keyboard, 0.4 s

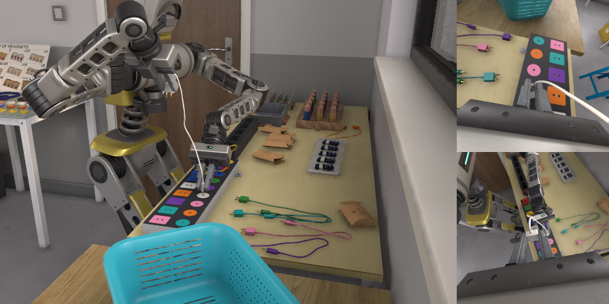R -146 217 1070, 25 76 59, 92 0 -38, 22. L -70 504 1117, -19 67 -72, -96 0 26, 10. Base. Camera 1320, 0 34 94, 100 0 0

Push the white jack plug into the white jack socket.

R> x22 L> d1 f14 w1 x10
